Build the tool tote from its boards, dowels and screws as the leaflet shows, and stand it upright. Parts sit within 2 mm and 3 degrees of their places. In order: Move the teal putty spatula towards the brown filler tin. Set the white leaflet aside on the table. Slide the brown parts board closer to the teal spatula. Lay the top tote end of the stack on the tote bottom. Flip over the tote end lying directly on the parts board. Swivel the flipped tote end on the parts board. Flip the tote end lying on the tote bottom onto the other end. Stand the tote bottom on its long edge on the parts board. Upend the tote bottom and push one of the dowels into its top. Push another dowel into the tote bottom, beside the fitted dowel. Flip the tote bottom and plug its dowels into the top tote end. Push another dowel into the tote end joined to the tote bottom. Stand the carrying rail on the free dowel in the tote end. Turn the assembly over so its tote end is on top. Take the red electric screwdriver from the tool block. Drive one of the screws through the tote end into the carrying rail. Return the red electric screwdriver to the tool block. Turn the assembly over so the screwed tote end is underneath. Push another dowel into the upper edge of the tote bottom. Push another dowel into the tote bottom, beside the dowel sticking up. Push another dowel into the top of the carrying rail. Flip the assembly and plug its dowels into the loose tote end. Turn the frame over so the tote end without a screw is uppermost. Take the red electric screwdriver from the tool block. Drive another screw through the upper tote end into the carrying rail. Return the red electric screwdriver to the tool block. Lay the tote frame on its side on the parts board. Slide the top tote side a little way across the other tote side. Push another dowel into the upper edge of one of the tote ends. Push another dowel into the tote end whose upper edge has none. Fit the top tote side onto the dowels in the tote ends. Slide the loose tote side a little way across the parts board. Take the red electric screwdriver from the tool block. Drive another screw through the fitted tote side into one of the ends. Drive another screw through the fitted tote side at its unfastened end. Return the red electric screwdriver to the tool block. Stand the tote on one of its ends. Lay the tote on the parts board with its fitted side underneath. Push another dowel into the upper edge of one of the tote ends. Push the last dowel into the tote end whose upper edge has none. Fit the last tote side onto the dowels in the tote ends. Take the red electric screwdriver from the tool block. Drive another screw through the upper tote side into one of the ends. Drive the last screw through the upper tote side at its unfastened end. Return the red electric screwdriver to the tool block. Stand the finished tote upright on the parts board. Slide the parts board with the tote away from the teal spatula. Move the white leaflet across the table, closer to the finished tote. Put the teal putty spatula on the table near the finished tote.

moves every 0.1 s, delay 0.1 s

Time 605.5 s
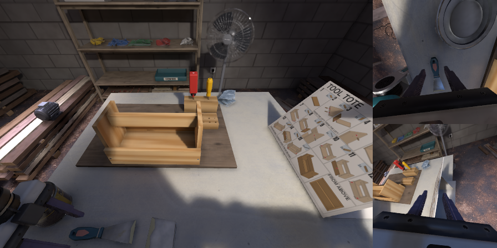C543 R650555323462567564588547503050e639539222 L423620270524597501496500600062e364537210 E500543

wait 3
R500500500
hold
hold
R498504505 L500502500
R495510510 L500505500
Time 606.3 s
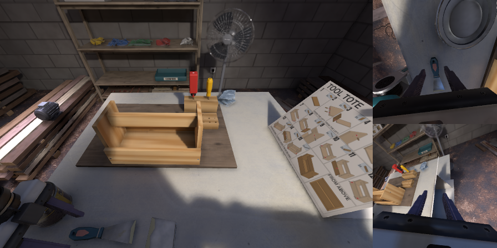C543 R653555322462566565586550499050e639539221 L423620270524597501496500600062e364537210 E500543

R491517516 L500508500
R488521521 L501510500500501500500
R487522522 L502512501
R488521521 L502513501
R489519519 L502513500
